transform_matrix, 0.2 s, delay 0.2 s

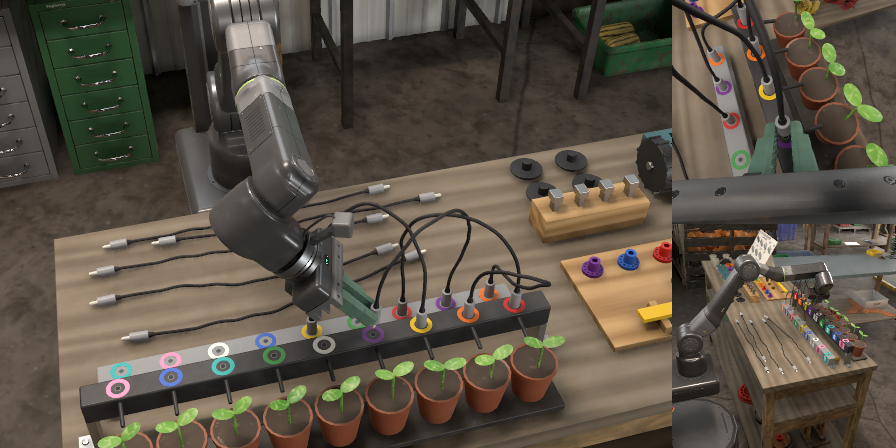R 739 58 155, 18 63 -75, 96 -27 1, 13. Base. Camera 1504 -178 1056, -71 18 -68, 26 97 -1
matrix: 0.195 0.964 0.182 0.739 0.727 -0.266 0.633 0.058 0.659 0.009 -0.752 0.155; gripper: 0.013
base: 0.000 0.000 0.000

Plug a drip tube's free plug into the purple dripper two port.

matrix: 0.199 0.964 0.179 0.738 0.717 -0.267 0.644 0.057 0.668 0.000 -0.744 0.147; gripper: 0.000
